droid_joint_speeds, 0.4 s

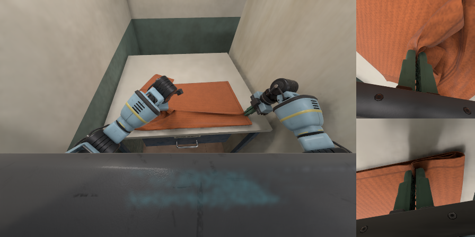R joints 44 38 -19 75 -122 94 -86, 512 -384 178, 9 28 -96, -99 -4 -10, 4. L joints 53 7 -48 87 10 -106 -38, 533 100 221, 38 25 -89, -90 -12 -42, 4. Torso joints 512. Base. Head 0 54. Camera 92 0 715, 58 0 -81, 0 -100 0

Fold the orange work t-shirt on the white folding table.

[0.00, 0.00, 0.00, -0.01, 0.00, 0.00, 0.00, 0.99, -0.25, -0.27, 0.43, 0.00, -0.50, -0.02, -0.41, 0.98, 0.001, 0.000, 0.000, 0.000, 0.00, 0.00]
